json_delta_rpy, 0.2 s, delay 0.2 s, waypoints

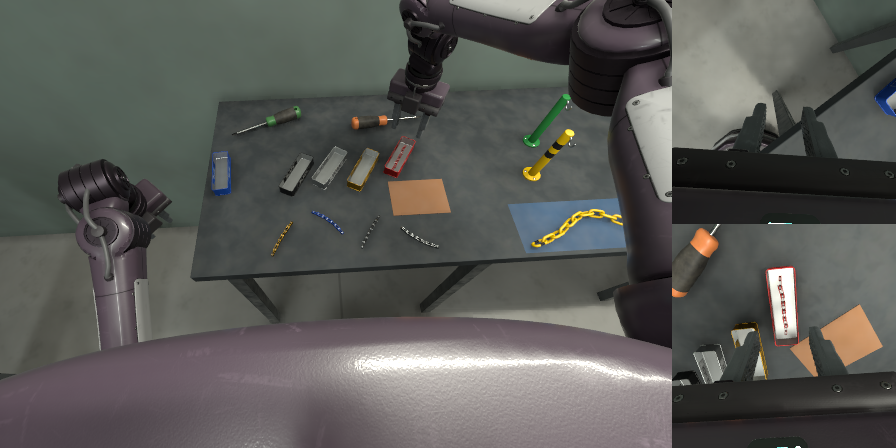R 639 -205 898, 0 0 -100, -53 -85 0, 50. L 439 351 853, 21 12 -97, 74 -67 8, 36. Camera 119 -4 1423, 46 -3 -88, -6 -100 0

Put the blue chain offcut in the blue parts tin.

{"right": {"position": {"x": 0.5, "y": 0.3, "z": 2.7}, "rotation": {"roll": 0.0, "pitch": -0.1, "yaw": -0.1}}, "left": {"position": {"x": 11.2, "y": -101.3, "z": 3.1}, "rotation": {"roll": -0.6, "pitch": 0.1, "yaw": -0.1}}}
